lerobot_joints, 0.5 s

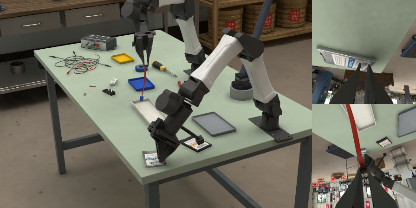R joints 30 23 62 61 58 -37, 427 -14 218, 15 69 -71, -97 23 1, 13. L joints -11 25 104 16 78 -16, 525 364 21, 61 -10 -79, 15 99 0, 14. Camera 1053 1679 860, -33 -85 -41, -93 38 -3
{"right_j1.pos": 29.7, "right_j2.pos": 22.5, "right_j3.pos": 62.2, "right_j4.pos": 61.4, "right_j5.pos": 58.4, "right_j6.pos": -37.1, "right_grip.pos": 17, "left_j1.pos": -10.8, "left_j2.pos": 24.5, "left_j3.pos": 103.5, "left_j4.pos": 15.6, "left_j5.pos": 78.0, "left_j6.pos": -15.6, "left_grip.pos": 19}

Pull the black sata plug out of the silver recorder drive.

{"right_j1.pos": 34.4, "right_j2.pos": 22.9, "right_j3.pos": 74.7, "right_j4.pos": 47.5, "right_j5.pos": 62.8, "right_j6.pos": -34.5, "right_grip.pos": 4, "left_j1.pos": -10.9, "left_j2.pos": 10.3, "left_j3.pos": 105.1, "left_j4.pos": 27.8, "left_j5.pos": 77.7, "left_j6.pos": -15.9, "left_grip.pos": 73}
